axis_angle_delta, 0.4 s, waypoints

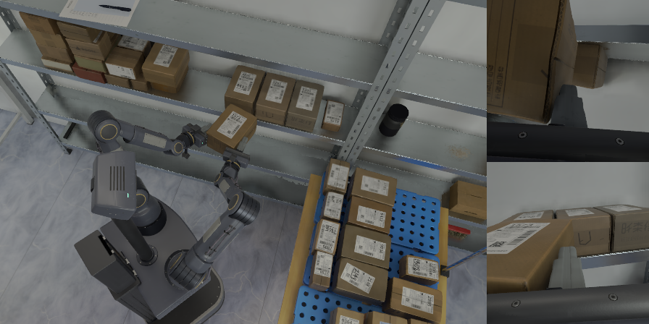R 583 121 1130, 87 49 3, 49 -87 1, 0. L 498 267 1136, 93 15 -35, -19 98 -7, 0. Base. Camera -14 -577 2583, 31 37 -87, 79 -62 2

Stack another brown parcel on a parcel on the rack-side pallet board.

right position: -1.2 1.6 0.5; rotation: 0.21 -0.30 0.93 2.5; gripper: 0.0
left position: 0.4 -1.3 0.3; rotation: -0.05 -0.33 -0.94 2.1; gripper: 0.0
base: 0.3 0.0 -0.4
